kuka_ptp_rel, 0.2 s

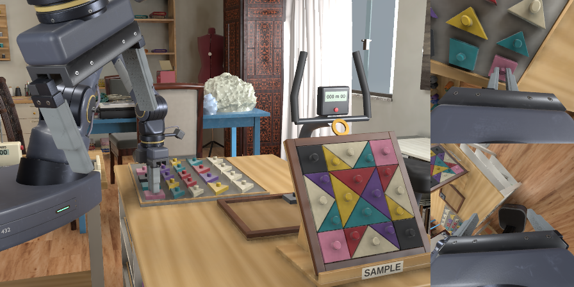R joints 6 43 9 41 -3 96 -3, 603 -236 1125, 0 39 -92, 4 -92 -39, 110. L joints -61 -33 -110 140 -84 42 76, 170 394 835, 0 0 -100, 87 -50 0, 14. Torso joints 531. Base. Camera 919 -591 1197, -48 86 -19, 87 49 -1

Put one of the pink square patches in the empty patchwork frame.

R: PTP_REL {A1 0.01, A2 -0.04, A3 0.00, A4 0.07, A5 0.00, A6 -0.04, A7 0.00}
L: PTP_REL {A1 -3.99, A2 4.60, A3 -5.95, A4 0.01, A5 2.20, A6 -5.42, A7 -1.18}
L: GRIP(12.2)
